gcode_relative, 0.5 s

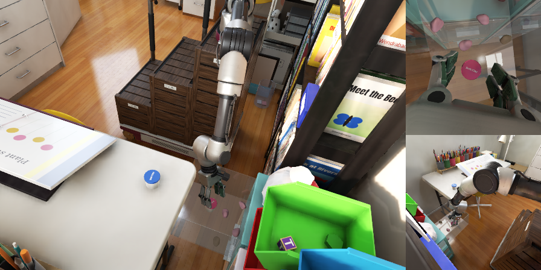R 414 -753 498, 31 -25 -92, -44 -89 9, 72. Camera 473 -1341 1492, -16 67 -73, 94 33 9

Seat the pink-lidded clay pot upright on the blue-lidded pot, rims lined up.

G91 G1 X2.2 Y-5.4 Z-42.3 A0.5 B-0.6 C-0.5 S72.3
